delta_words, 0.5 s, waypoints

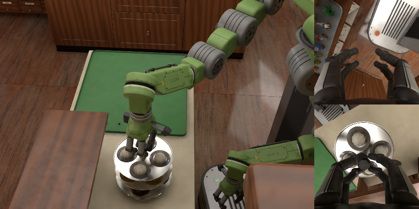R -41 885 697, -1 100 0, -42 0 -91, 6, tips 20 -11 144, 18 11 144, -18 11 144, -18 -11 144. L 287 1294 767, 0 100 0, 90 0 44, 39, tips 18 27 147, 18 -27 147, -18 -27 147, -18 27 147. Base. Camera 1889, 0 71 71, 100 -1 0

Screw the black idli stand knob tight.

R right 1 up 2 away 1 tipaway 0 open 32t498483503i500511502m500511502r500483502 L away 1 open 1t500500500i500499500m500499500r500500500 B500500500
